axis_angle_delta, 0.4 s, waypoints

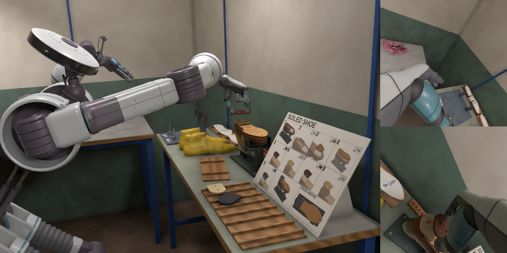R 849 197 233, 3 -50 -87, 100 8 -2, 35, tips 22 20 153, 21 94 155, 9 55 78. L 359 665 395, 77 -28 -58, -11 -94 31, 119, tips 21 14 152, 30 -130 154, 6 -130 154. Base. Camera 383 -1265 531, 15 96 -23, 98 -17 -6

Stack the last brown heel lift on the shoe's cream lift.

right position: 0.2 0.6 -1.6; rotation: 0.40 -0.77 0.50 0.5; gripper: 2.0; thumb: 0.0 1.2 -0.2; index: 0.2 -1.3 -0.2; middle: 0.0 0.0 0.0
left position: 0.0 -0.1 0.1; rotation: 0.24 -0.69 -0.69 0.1
base: 0.0 0.0 0.0
